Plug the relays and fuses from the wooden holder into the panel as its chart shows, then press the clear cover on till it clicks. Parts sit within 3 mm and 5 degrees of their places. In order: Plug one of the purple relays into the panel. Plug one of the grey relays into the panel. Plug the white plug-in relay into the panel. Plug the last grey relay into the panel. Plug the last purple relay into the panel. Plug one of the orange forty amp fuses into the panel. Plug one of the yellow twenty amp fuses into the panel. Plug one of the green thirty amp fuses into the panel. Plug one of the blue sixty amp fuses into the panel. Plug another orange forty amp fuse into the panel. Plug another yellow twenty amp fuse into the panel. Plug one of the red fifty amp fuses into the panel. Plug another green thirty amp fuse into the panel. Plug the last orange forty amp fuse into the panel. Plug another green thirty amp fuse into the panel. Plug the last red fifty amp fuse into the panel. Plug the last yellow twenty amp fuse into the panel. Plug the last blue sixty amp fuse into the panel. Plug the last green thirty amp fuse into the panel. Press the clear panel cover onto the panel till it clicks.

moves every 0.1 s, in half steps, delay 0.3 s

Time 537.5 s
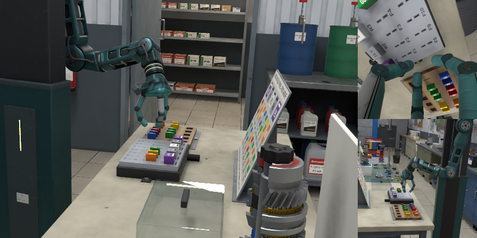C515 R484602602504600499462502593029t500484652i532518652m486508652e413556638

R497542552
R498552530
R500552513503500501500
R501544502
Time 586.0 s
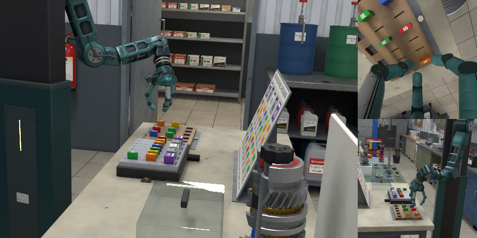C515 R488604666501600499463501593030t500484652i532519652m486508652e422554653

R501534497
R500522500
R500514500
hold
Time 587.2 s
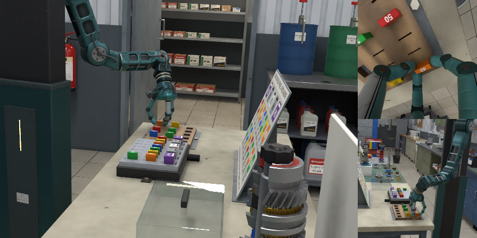C515 R488619669500600500463500593024t500487652i530517652m488507653e424553655

R500494500t500509496i490494496m512493493
R500486500t500517491i482490492m521488487
R500472500t500518490i482490491m522487486
R499458498i483490492
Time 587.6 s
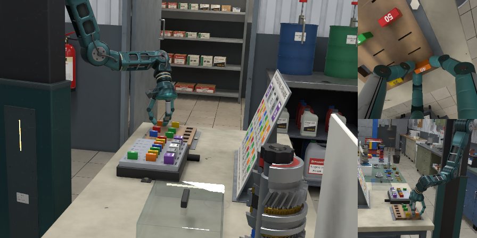C515 R488619669500600500463500593022t500486653i527516653m489507652e424553655

R498444488t500517491i484491493m521487486
R495436472m521487486
R491444444t500518490i483490492m522486485
R489462417t500520488i480488490m524484482
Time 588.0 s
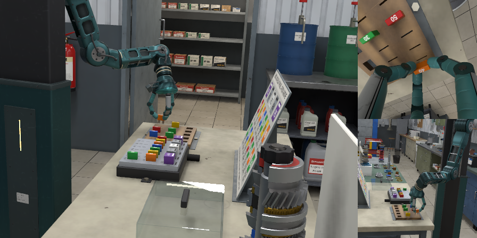C515 R488612669500600500463500593018t500489652i525514651m490506652e424553655

R486480403t500522486i477487488m526483479
R484492396t500523486i476486488m527482478
R485498395m527482478
R485500395i477486488m527482478
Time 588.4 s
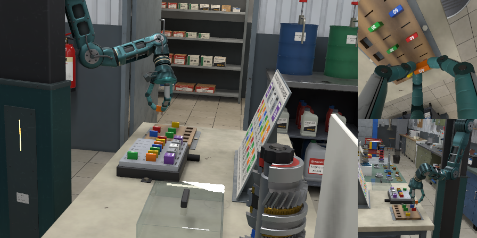C515 R486601656500600500463500593017t500489652i525514651m490505652e420555650

R485500395i477486488m527482478
R485500395i477486488m527481478
R485500395t499523486i477486488m527481478
R485502395t499523486i477486488m527481478
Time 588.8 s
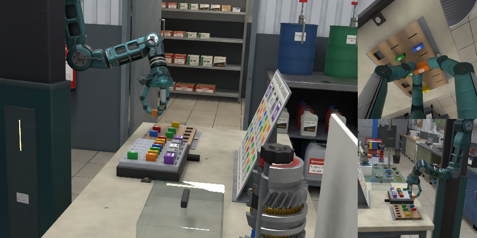C515 R483601633500600501463499593017t500489652i524514651m491505652e413556644

R485500395t499523486i477486488m527481478
R485500395t499523486i477486488m527481478
R485500395t499523486i477486488m526480478
R485500393t499523486i477486488m526480478
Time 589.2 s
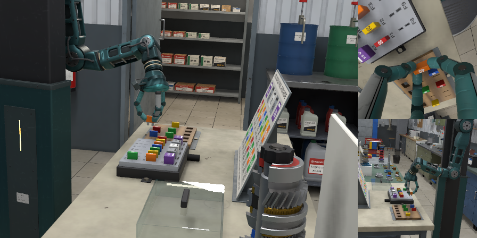C515 R480601610500600501463499593017t500489652i524514651m491505652e411557640

R485500393t499523486i477486488m526480478
R484500398t499523486i477486488m526480478
R485498401t499523486i477486488m526480478
R487500407t499523486i477486488m526480478
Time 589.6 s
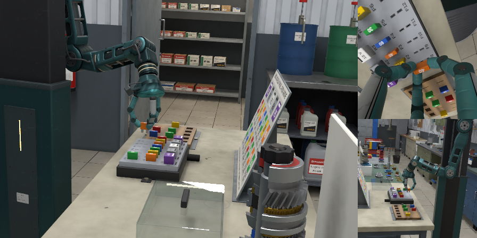C515 R477601588500600501463499593017t500489652i524514651m491505652e413556635

R489506419t499523486m526479478
R490514434t499524486i478486489m526479478
R493524456t499524486i478486489m526479478
R497530478t499524485i478486488m526479477
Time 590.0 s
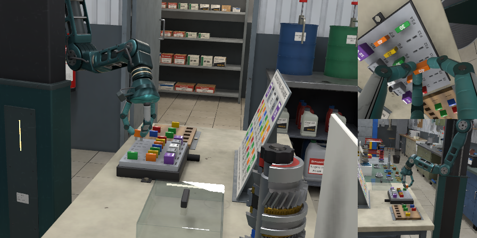C515 R474601567500600501463499593017t500489652i524514651m491505652e418554627

R497526492t499524485i478486489m526479478
R499516498t499519489i485490493m520482484
Rt499518490i487491495m518482486
Rt499518490i487491495m518482486
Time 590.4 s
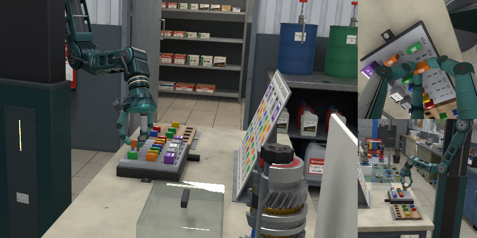C515 R473606559500600501463499593017t500489652i524514651m490505652e420553622

R500500500t499518490i487491494m519482485
Rt499518490i487491494m519482485
Rt499518490i487491494m519482485
R498504501500496494500t499518489i487491494m519482485
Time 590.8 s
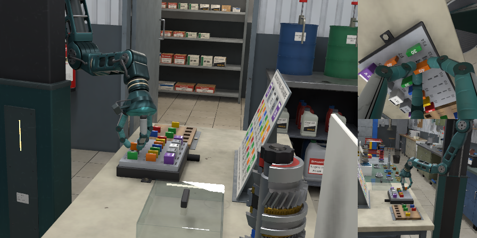C515 R473608558500600500463500593018t500489652i525514651m490506652e420553622

R496506501499492490500t499518490i487491495m519482485
R494508500t499518490i487491495m519481485
R496510501499498498500t499518490i487491495m519481485
R500512500t499519489i487491494m519481484
R500512500t499519489i487491494m519481484
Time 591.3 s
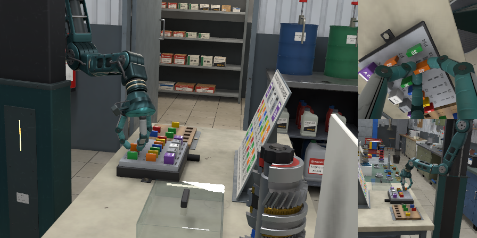C515 R473608558504600500460502592017t500489652i525514651m490506652e418553623

R500512500499500498500t498520488i486490493m520480483
R498514501501500496500t498522487i484489493m522479481
R498514501500500494500t498524485i481487491m525478478
R496516501500500494500t498525484i480487490m526477477
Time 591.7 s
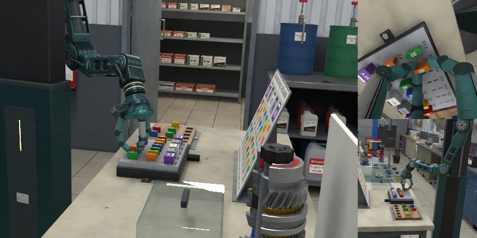C515 R472610558505600499459503591017t500489652i525514651m490506652e418553623

R496518501498500494500t498525484i480487490m525477477
R498520501499500496500t498523485i481487491m525478478
R498522501t498523485i481488491m525478478
Rt498523485i481488491m524477478
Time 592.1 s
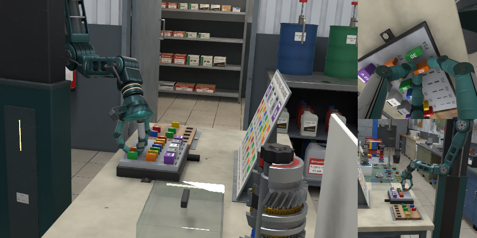C515 R472611558509600499459505591017t500489652i524514650m490506652e416554624

R498508501503500503500t498523486i481488492m524477478
R500504500502500506500t498523486i482488492m524477478
R500500500502500506500t498523485i482488492m524477478
R500498500501500504500t498523485i482488492m524477478
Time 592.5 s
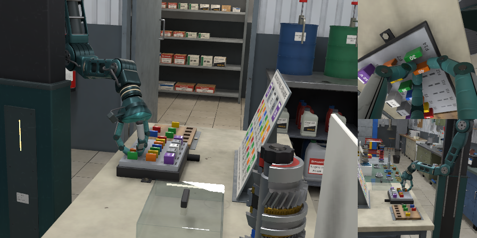C515 R472613558511599498460507591017t500489652i524514650m490506652e415554625

Rt498523485i482488492m524477478
Rt498518490i489492496m518480485
Rt498517491i491493497m516481486
Rt498520489i491493497m519480484
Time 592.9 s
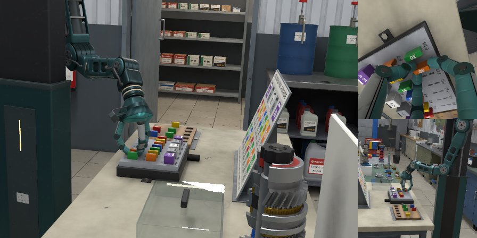C515 R472612558508600499459504591017t500489652i524514651m490506652e417554624

Rt500501498i507504500m503495497
Rt500492499i508504499m494504500
Rt500492498
Rt500491499i506503499m494504499
Rt500498501i501501500m498501500
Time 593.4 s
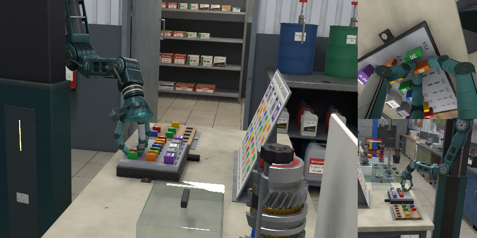C515 R472612559507600499459504591021t500487652i527516651m490506652e417554624

Rt500504502i499499501m501499501
Rt500507503m503498501
Rt500507502
Rt500507500
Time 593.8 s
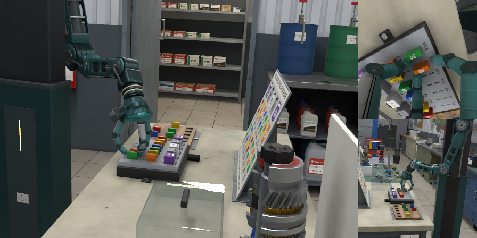C515 R472612558508600499459504591035t500480651i533519650m484509652e417554624

Rt500501499
Rt500497498
Rt500492498
Rt500495498
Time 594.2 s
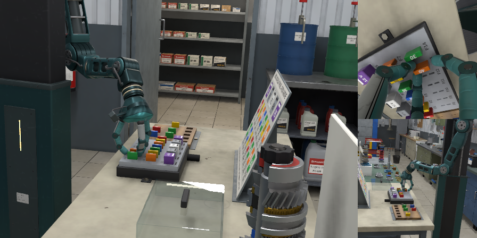C515 R472612558508600499459504591026t500488654i531518651m487508653e417554624

R500498500t500499500
R500490500t500504501
R500480500t500506502
R501464504t500503501i500500501
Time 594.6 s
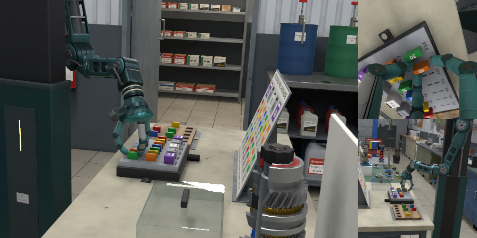C515 R472612559508600499459504591030t500482651i531518651m487508653e417554624

R505454515t500499500
R515458545501500502500m499500500
R526472576
R534486594501502504500t500499500
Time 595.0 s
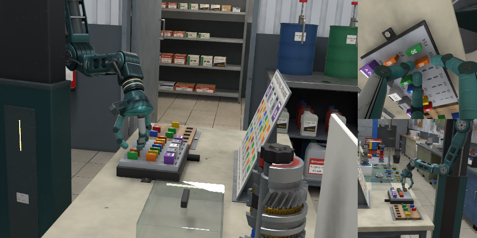C515 R473606559508600499460504591027t500487653i532518652m487508653e417554624

R537496603501502504500
R538500605501502504500
R537502603
R537502603501502504500
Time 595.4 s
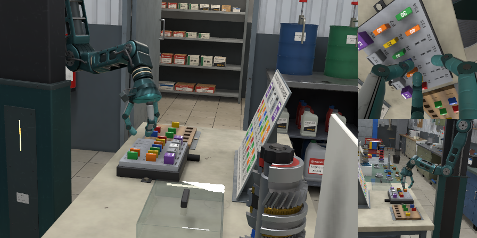C515 R478601576506600499460503592029t500484652i532518652m486508653e416555630

R538500605
R538500605501502504500
R537502603
R537504602503500503500
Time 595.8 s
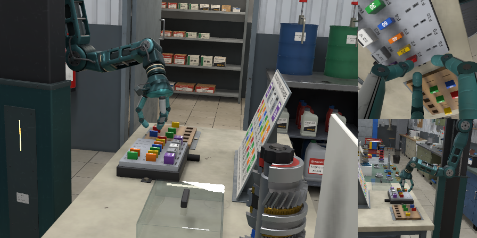C515 R486601598503600499462502592029t500484652i532518652m486508653e416556636

R534508594
R528524575
R521542554503502501500
R510552530
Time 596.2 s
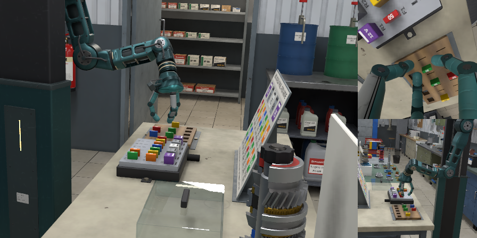C515 R494602620501600499462501593029t500484652i532518652m486508653e421555640

R504552511
R499546503
R500536500500500500500
R499524498
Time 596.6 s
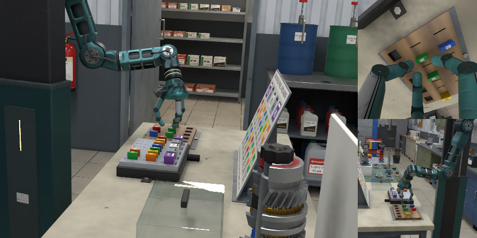C515 R497611630500600500463500593029t500484652i532518652m486508653e425554643

R500514500
R500508500
hold
hold
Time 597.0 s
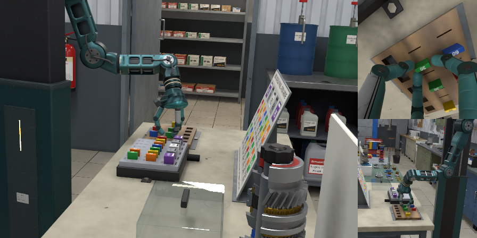C515 R497618630500600500463500593029t500484652i532518652m486508653e425554643

hold
R500498500t500505500i496498500m505497500
hold
Rt500505500m505497500
Rt500501499i500500501m502499499
Rt500509495i489494496m512493492
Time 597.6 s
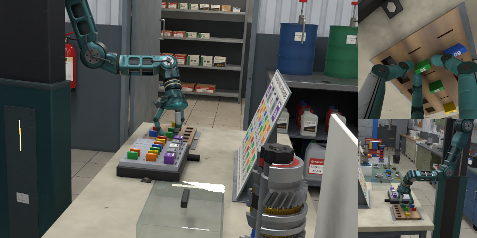C515 R497619630500600500463500593027t500485653i531518652m487507653e425554643

R500498500t500517490i477487490m522487484
R500492500t500520489i474485488m524486482
R500484500t500519489i475485488m524486482
R497472499
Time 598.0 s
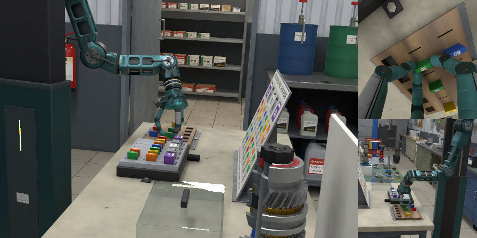C515 R498618630500600500463500593021t500489652i529517652m490506653e425554643

R497458497
R495442487
R490436472
R479446444t500519488i474485487m525486481
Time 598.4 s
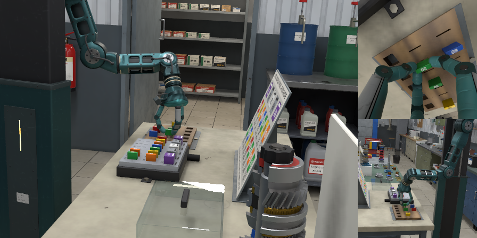C515 R497615630500600500463500593018t500490652i528516652m491505652e425554643

R470464417t500521487i472484485m527485479
R465482404
R461494399
R463498397t500518489i475485487m524486482
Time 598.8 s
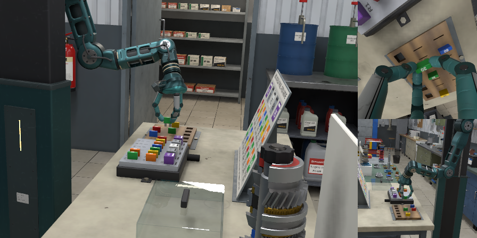C515 R495603624500600500463500593018t500490651i528516652m491505652e423554642

R463500398t500514492i480488491m520489487
R461500399
R461500399t500517490i477487489m522488484
R465500402t500519489i474485487m525486482
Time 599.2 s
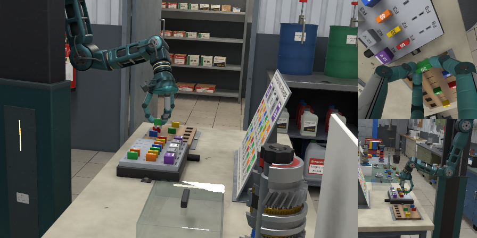C515 R487600602500600501463500593018t500490651i527516652m491505652e419555637

R467500410t500521487i472484485m527485479
R471506421
R476516436t500515492i478487490m521488486
R483526457
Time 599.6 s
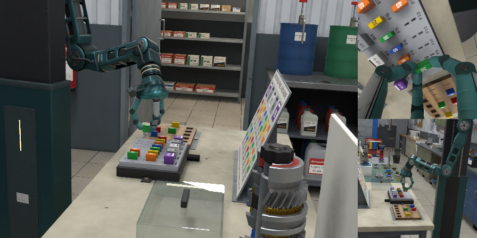C515 R479601581500600501463499593018t500490651i527516652m491505652e418555631

R492530475t500518490i476486488m523487483
R497526491t500517490i477487489m522488484
R499518498t500514492i480488491m520489487
hold
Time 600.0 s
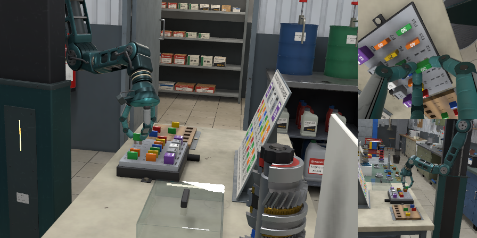C515 R474604567500600501463500593019t500490652i527516652m491505652e418554626

hold
R501500502
hold
hold
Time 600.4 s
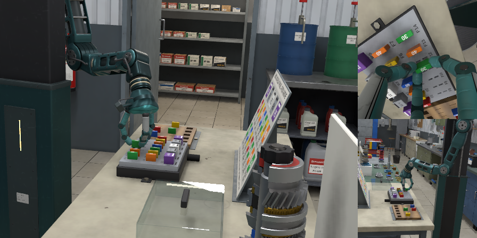C515 R474608565500600500463500593019t500489652i527516652m491505652e418554626

R503502501500498500500
R503504501500496500500
R503508501
R501510502
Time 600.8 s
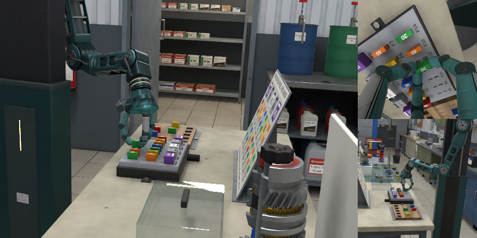C515 R474608566500600500463500593019t500489652i527516652m491505652e418554626

R500510500
R498512501
R498512501501500497500t500516492i478487490m521488486
R498514501501500496500t500518490i475486488m523487483
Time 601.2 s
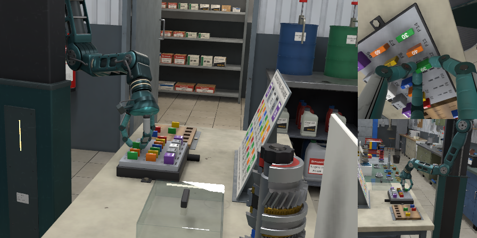C515 R474609566500600500461500592019t500489652i527516652m491505652e418554626

R498514501500500494500t500520488i473484485m526486480
R496516501500500494500t500521487i472483485m527485479
R496518501500500494500
R497520503
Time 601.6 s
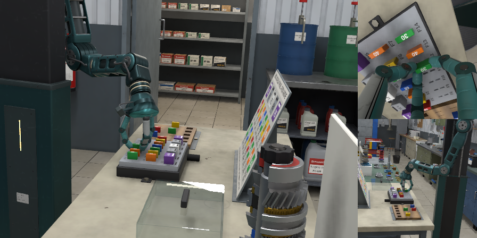C515 R474611566502600500461501592018t500490652i527516651m491505652e418554626

R497522503499500498500
hold
R499510503501500502500
R501504502504500505500
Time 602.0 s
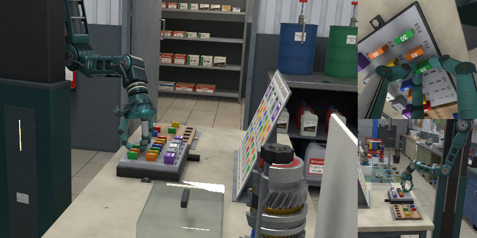C515 R474612566506600499461503592018t500490651i527516651m491505652e416555627

R500502500502500506500
R500498500501500504500
hold
Rt500518489i475485488m524486482
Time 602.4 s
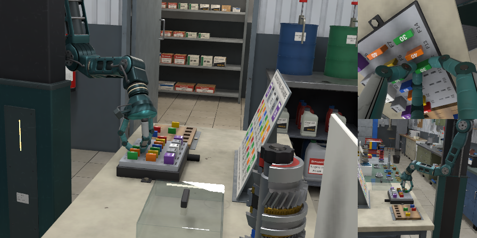C515 R474612566505600499461502592018t500490652i527515651m491505652e417555627

Rt500516491i478487490m521488485
Rt500514492i481488491m519489487
Rt500497499i501500499m502499497
Rt500492500i509505500m494504500
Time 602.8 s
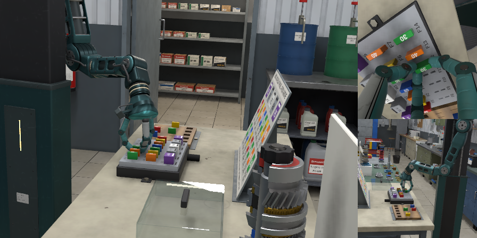C515 R474612566503600500461501592018t500490652i527516651m491505652e417554627

Rt500490499
Rt500494500i509505500m494504499
Rt500501501i501501501m497502501
Rt500504501i497498501m500500501
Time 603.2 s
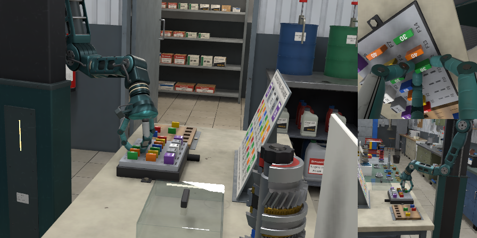C515 R474612566503600500461501592028t500484651i531518651m488507651e417554627

Rm502499501
hold
hold
Rt500500501
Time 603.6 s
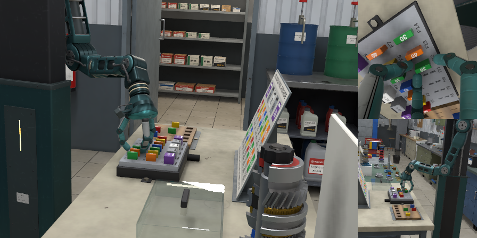C515 R474612566503600500461501592033t500483652i534520652m484509652e417554627

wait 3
R500492500
R501482502
R499466504
R500456513
R505460540
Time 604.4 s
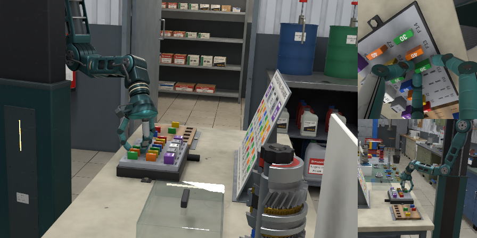C515 R474611566503600500461501592030t500484653i532519652m486508652e417554627

R509472571501500502500
R513484593
R514494603
R515500607
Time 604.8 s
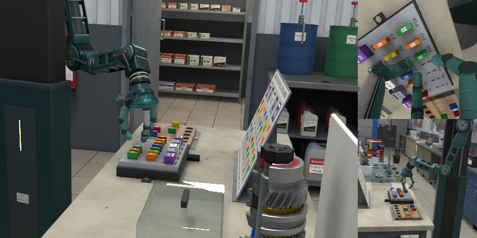C515 R475603570503600500461501592030t500484653i532519652m486508652e416555629

R515502607501500502500
R516502604
R515502605503502501500
R515500605503502501500
